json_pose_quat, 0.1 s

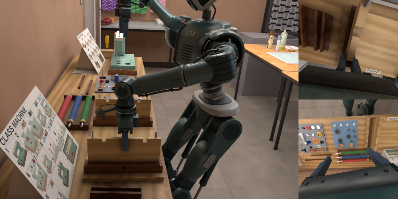R 360 -209 409, 0 0 -100, 0 100 0, 110. L 451 367 119, -1 1 -100, -17 -99 -1, 14. Base. Camera 625 1256 651, -25 -89 -37, -97 25 5
{"right": {"position": [0.360, -0.209, 0.409], "rotation": [0.000, 0.000, -1.000, 0.000], "gripper": 0.110}, "left": {"position": [0.451, 0.367, 0.119], "rotation": [0.003, -0.997, 0.083, 0.003], "gripper": 0.014}, "base": [0.000, 0.000, 0.000]}

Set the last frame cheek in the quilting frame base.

{"left": {"position": [0.451, 0.367, 0.118], "gripper": 0.036}}
